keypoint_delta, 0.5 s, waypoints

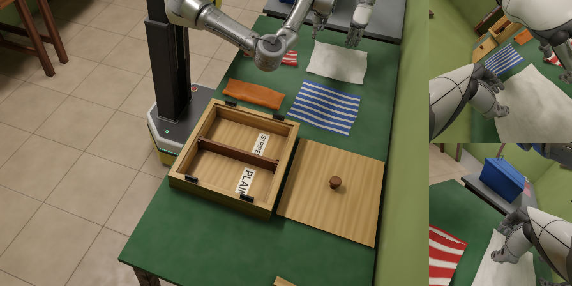R 460 938 1418, 0 100 1, 36 -1 93, 49, tips 13 18 135, 25 83 135, 6 84 135, -12 84 131. L 606 937 1361, 0 100 0, 36 0 93, 41, tips 14 -22 135, 25 -80 136, 6 -80 135, -11 -80 131. Base. Camera 1064, 1 77 63, 100 -1 0

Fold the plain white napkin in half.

R498499502499499495502499503t501500500i500500500m500500500r500499500 L498498502499501495502501503t500500500i500500500m500500500r500500500 B526481500
